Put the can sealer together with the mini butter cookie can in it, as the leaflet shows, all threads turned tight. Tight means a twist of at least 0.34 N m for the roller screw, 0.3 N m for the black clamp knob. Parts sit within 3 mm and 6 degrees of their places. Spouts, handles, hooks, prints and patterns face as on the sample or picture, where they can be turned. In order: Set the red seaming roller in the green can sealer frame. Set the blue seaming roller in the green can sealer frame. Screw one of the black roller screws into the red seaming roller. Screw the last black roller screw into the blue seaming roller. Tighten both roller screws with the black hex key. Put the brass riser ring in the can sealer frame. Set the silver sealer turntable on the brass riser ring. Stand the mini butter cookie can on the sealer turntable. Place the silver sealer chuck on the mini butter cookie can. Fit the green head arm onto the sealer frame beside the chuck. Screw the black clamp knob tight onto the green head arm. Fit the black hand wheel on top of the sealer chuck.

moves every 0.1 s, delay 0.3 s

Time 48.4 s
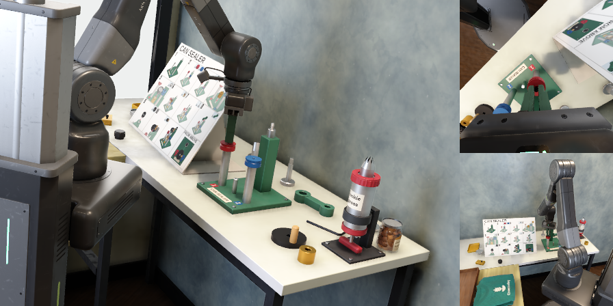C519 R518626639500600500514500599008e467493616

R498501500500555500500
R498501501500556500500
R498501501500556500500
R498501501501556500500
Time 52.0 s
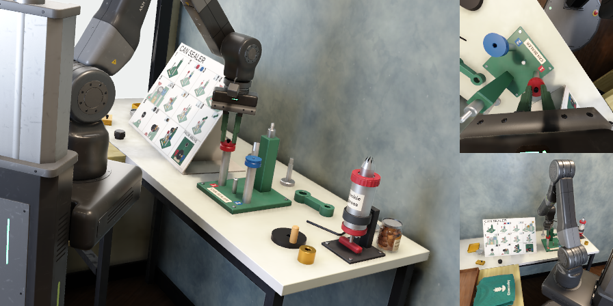C519 R517626639500600500400500493017e467493616

R499500500500441500500
R499499500501440500500
R499499500501444500483
R500499499500466499500
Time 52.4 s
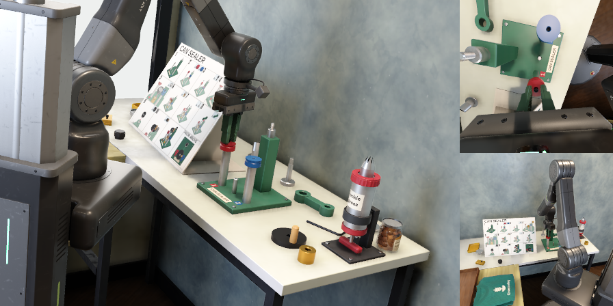C519 R517626639499600500443499418017e467494616

R500500499500488499500
R499500500
hold
hold
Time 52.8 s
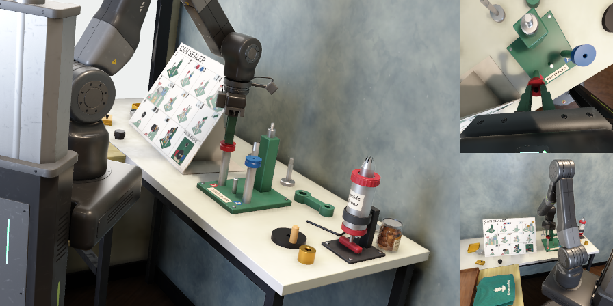C519 R518626639500600500504500400011e467493616

R499500500500504500500
R499500500500525500500
R499500500500547500500
R499500500500557500500
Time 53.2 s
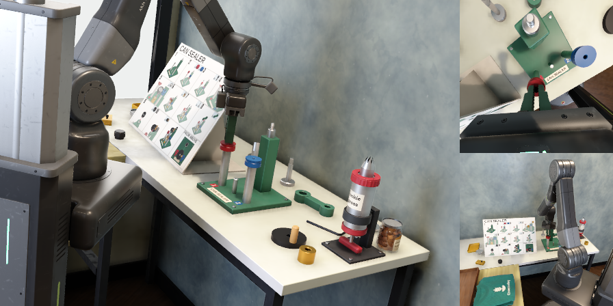C519 R518626639500600500504500400008e467493616

R499500500500559500500
R499500500500560500500
R499500500500560500500
R499500500500559500500
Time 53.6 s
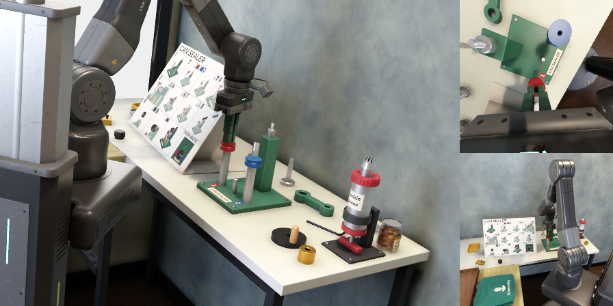C519 R518626639500600500439500421008e467493616

R499500500500559500500
R499500500500560500500
R499500500500560500500
R499500500500559500500
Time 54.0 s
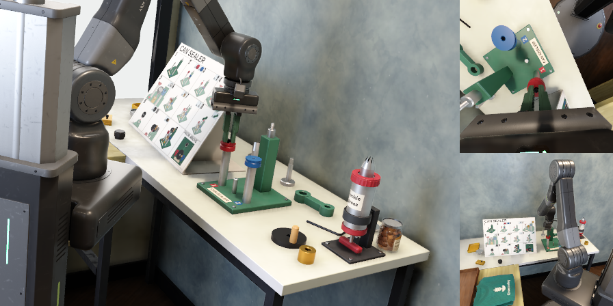C519 R518626639500600500400500498008e467493616

R499500500500559500500
R499500500500560500500
R499500500500560500500
R499500500500559500500
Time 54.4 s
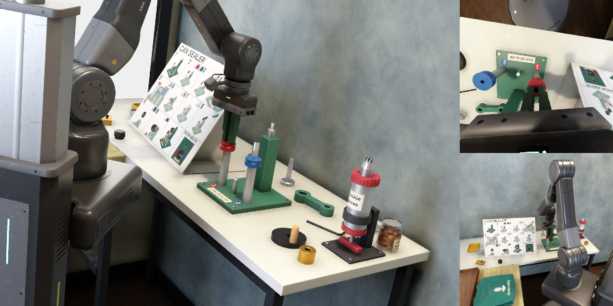C519 R518626639500600500436500577008e467494616

R499500500500559500500
R499500500500560499500
R499500500500560499500
R499500500500559500500
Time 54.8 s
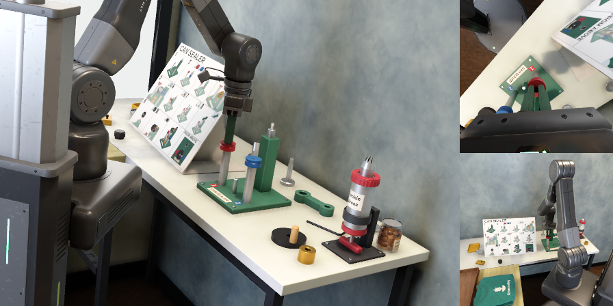C519 R518626639499600500520500598008e467494616

R499500500500559500500
R499500500500559500500
R499500500500560500500
R499500500500560500500
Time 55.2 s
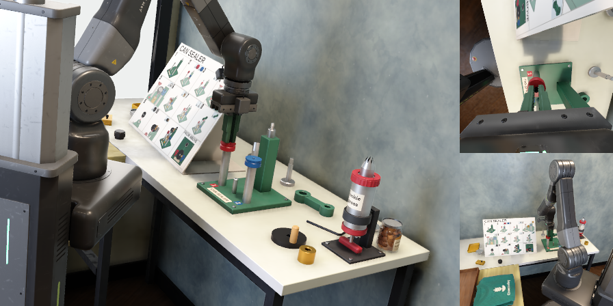C519 R518626639500600500589500545008e467494616

R499500500500555500500
R499500500500534500500
R499499500500512499500
hold
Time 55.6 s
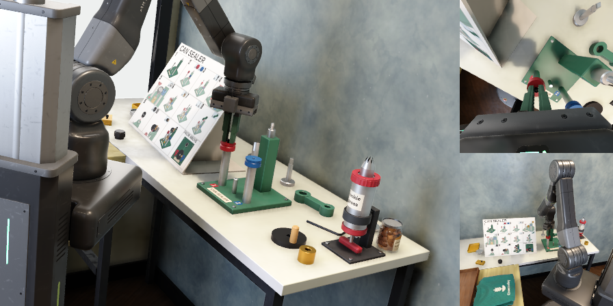C519 R518626639499600500591501459008e467494616

R499499500500500500500
hold
hold
R499499500500500500510
R499499500500500500509
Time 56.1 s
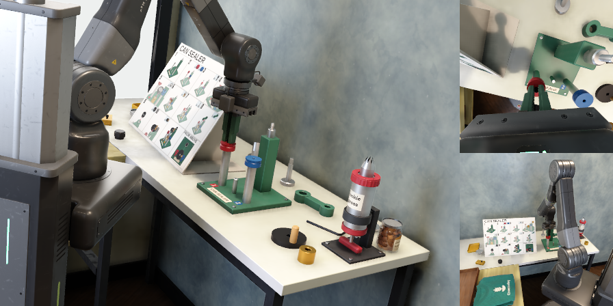C519 R518626639500600500581500442008e467494616

hold
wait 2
R499500499
R499500499501496500500
R499500499501475500500
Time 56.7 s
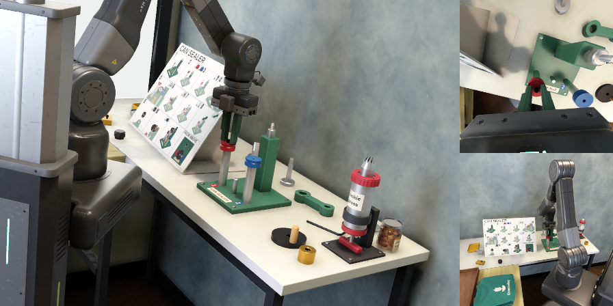C519 R518626639500600500581500442017e467494616

R499499500500453500500
R499499500500443500500
R499499500500441500500
R499500499500441499500
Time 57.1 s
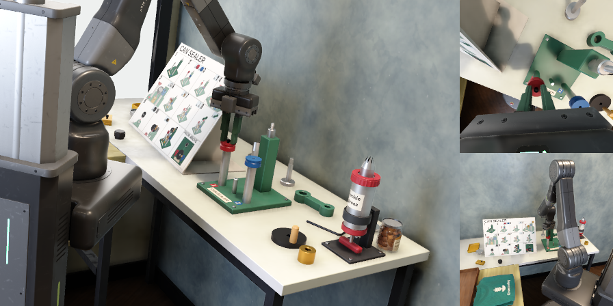C519 R518626639500600501593501464017e467494616

R499500500500440499500
R499499500500440500500
R499499499500441501500
R499499499500441500500
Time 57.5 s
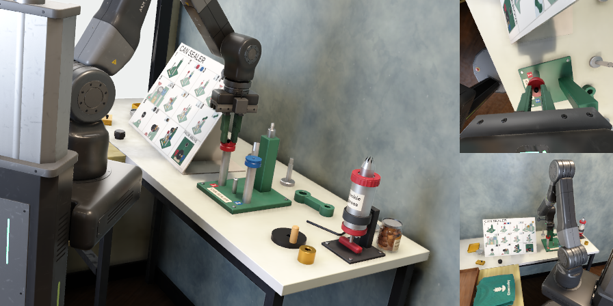C519 R518626639500600500587500550017e467493616

R499500500500440500500
R499500500500440500500
R499500500500441500500
R499499499500441500500
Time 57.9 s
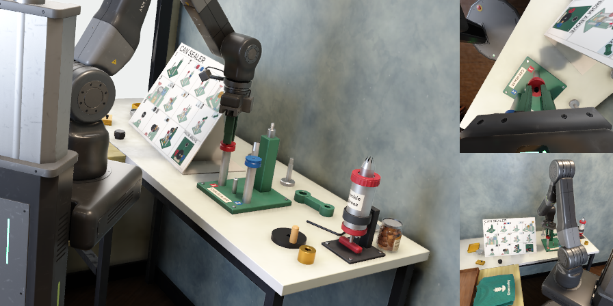C519 R518626639500600500515500599017e467493616

R499499499500440500500
R499499500500440500500
R499499500500441500500
R499500500500441500500
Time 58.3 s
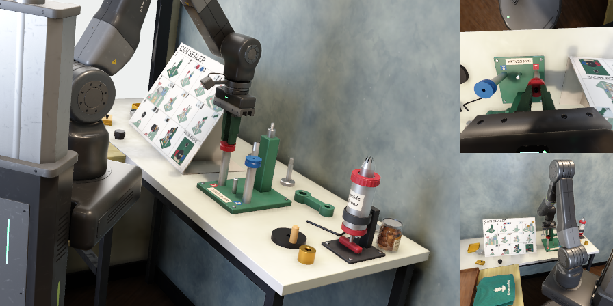C519 R517626639500600500432500573017e467494616

R499500499500441500500
R499499499500440500500
R499499500501440500500
R500499500501441500500
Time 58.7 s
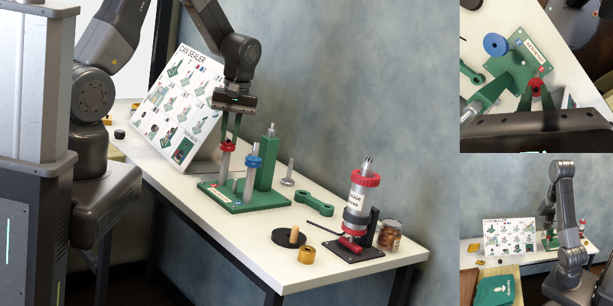C519 R517626639500600500400500493017e467494616

R500500500500445500483
R499500500500465499500
hold
R499499499500498500500
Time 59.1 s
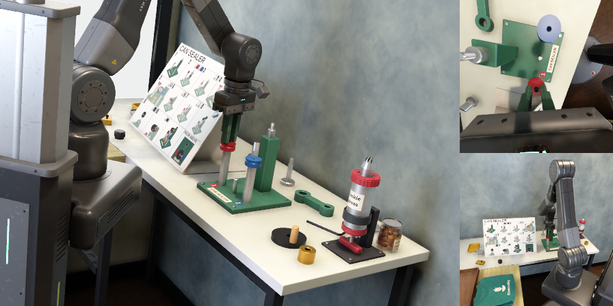C519 R518626639499600500443500418017e467494616

hold
hold
R499499500500505500500
R499499500500525500500
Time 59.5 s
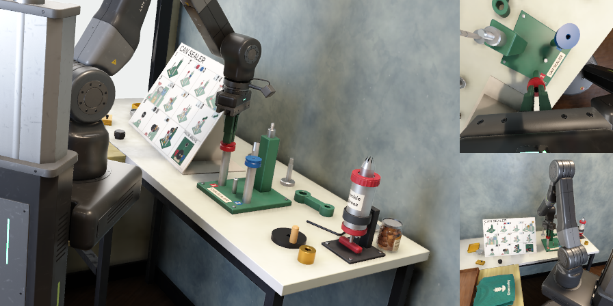C519 R517626639500600500461500408009e467494616

R499499500500547500500
R499499499500558500500
R499499499500559500500
R499499499500559500500
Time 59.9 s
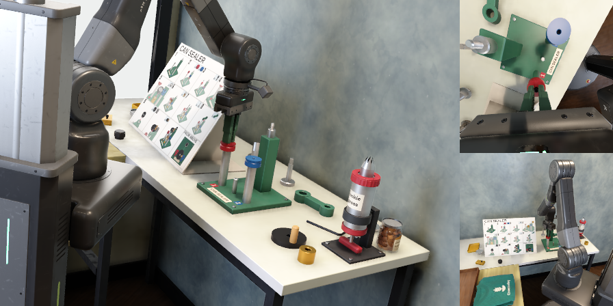C519 R517626639500600500439500421009e467494616

R499499499500560500500
R499499499500560500500
R499499499500559500500
R499499499500559500500
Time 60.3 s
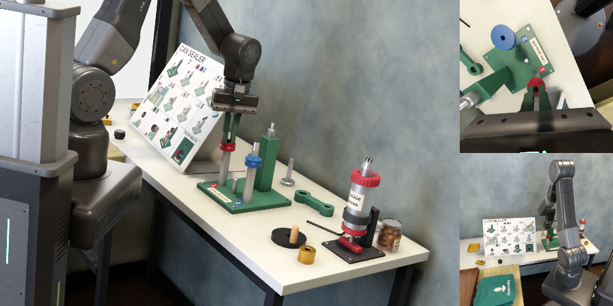C519 R518626639500600500400500498009e467494616

R499499499500560500500
R498499499500560500500
R498499500500559500500
R498499500500559501500
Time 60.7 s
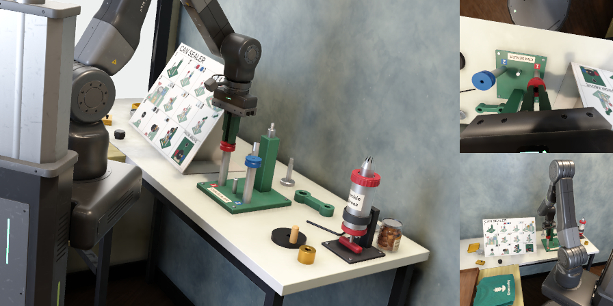C519 R518626639500600500436500577009e467494616

R498499500500559501500
R498499500500560500500
R498499500500560500500
R499499500500559500500
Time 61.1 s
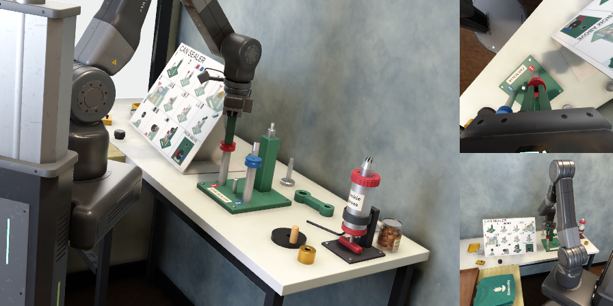C519 R518626639500600500520500598009e467494616

R499499500500559500500
R499499500500560500500
R499499500500560500500
R499499500500559500500
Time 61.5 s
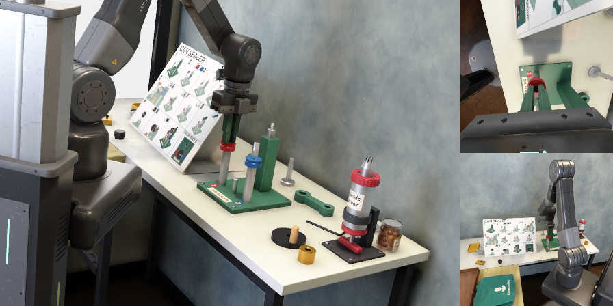C519 R518627639500600500589500546008e467494616

R499499500500555500500
R499499500500535500500
hold
R499499500500502500500
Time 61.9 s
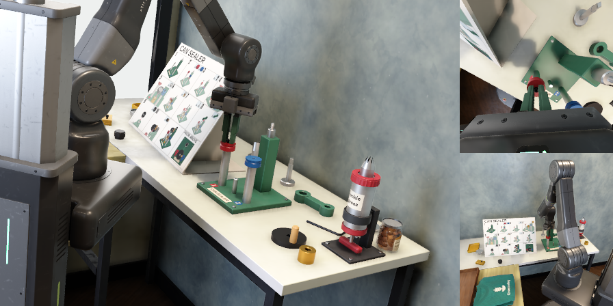C519 R518627639500600500591500459008e467494616

hold
hold
R499499500500500500510
R499499500500500500509
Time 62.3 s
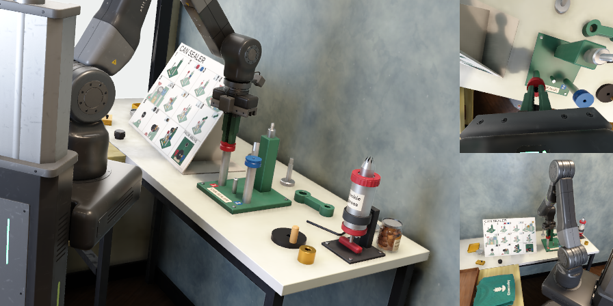C519 R518627639500600500581500441008e467494616

hold
hold
hold
hold
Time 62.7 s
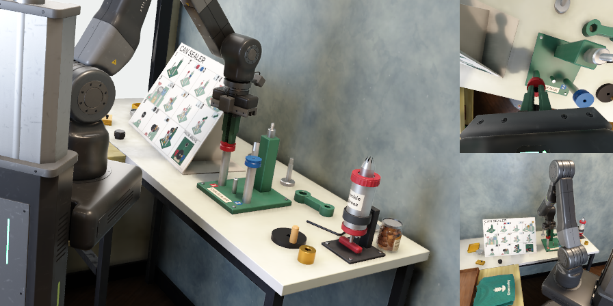C519 R518627639500600500581500441008e467494616

R499500500500496500500
R499500500500475500500
R499499500500453500500
R499499499500442500500
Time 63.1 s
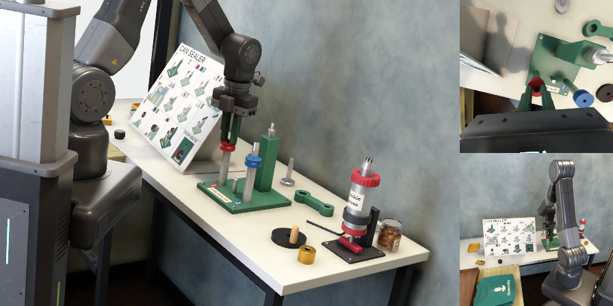C519 R518626639500600500581500442017e467494616

R499499499501440500500
R499500499501441500500
R499500500500441500500
R499499500500440500500
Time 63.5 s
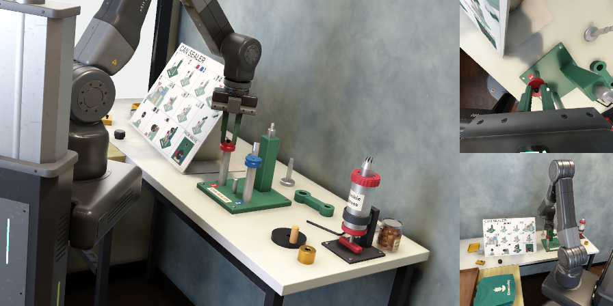C519 R517626639500600500600500508017e467494616

R499499500500440500500
R499499499500441500500
R499500499500441500500
R499500500500441500500
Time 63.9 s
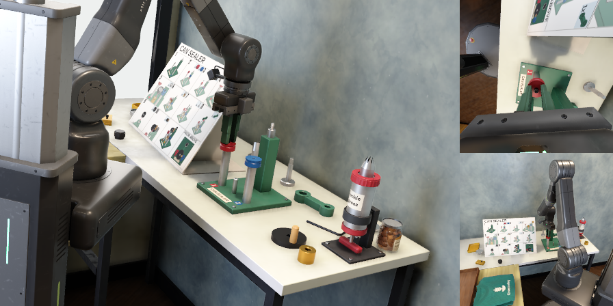C519 R517626639499600500556500583017e467494616

R499499500500440500500
R499499500501440500500
R500499499501441500500
R500499499500441500500
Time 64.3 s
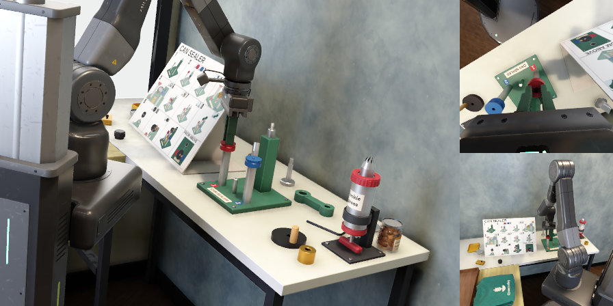C519 R517627639500600500471500596017e467494616

R499499500500440499500
R499500500500440499500
R499500500500441500500
R499500500500441500500
